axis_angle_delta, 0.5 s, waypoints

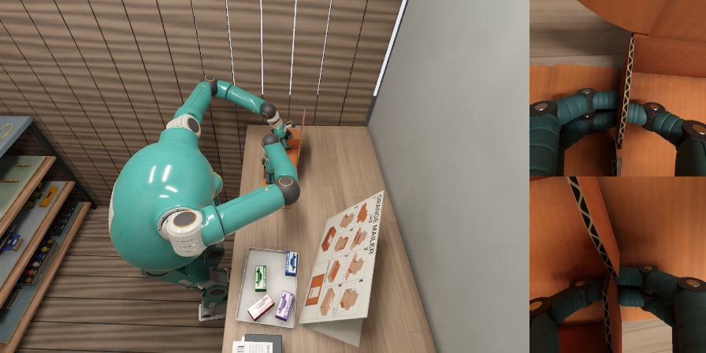R 409 158 1, 6 -1 -100, -45 -89 -2, 0, tips 0 -11 128, 12 4 129, -12 6 129. L 539 347 16, 46 -17 -87, -32 -95 1, 0, tips 0 10 128, 12 -5 129, -12 -6 131. Base. Camera 203 -694 1030, 12 65 -75, 98 -20 -1

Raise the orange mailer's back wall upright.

right position: 0.1 -0.1 -1.2; rotation: -0.62 0.07 -0.78 0.7; thumb: 0.0 1.0 -0.4; index: 0.0 -0.8 -0.4; middle: 0.0 -0.9 -0.3
left position: -0.1 0.2 -1.3; rotation: 0.22 0.97 0.07 1.1; gripper: 0.0; thumb: 0.0 -1.1 -0.6; index: 0.0 0.9 -0.4; middle: 0.0 1.2 -0.9
base: 0.0 0.0 0.0
